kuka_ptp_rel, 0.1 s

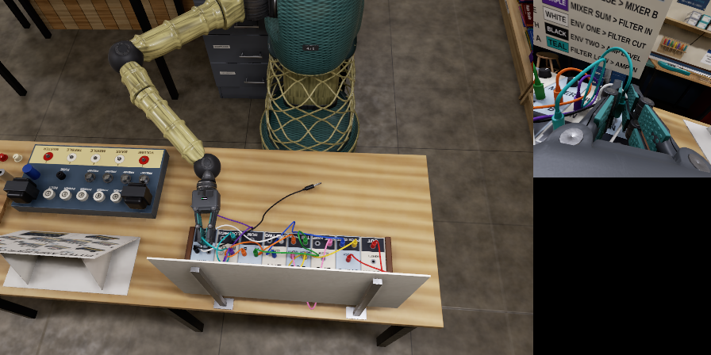R joints 98 54 71 102 -1 41 101, 976 -288 956, 98 9 -15, 9 -100 -1, 12. Torso joints 528. Base. Camera 1381 20 2160, -46 -10 -88, -9 99 -7

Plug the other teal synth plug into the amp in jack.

PTP_REL {A1 -0.06, A2 -0.29, A3 0.03, A4 -0.55, A5 0.02, A6 -0.26, A7 0.06}
GRIP(0.3)
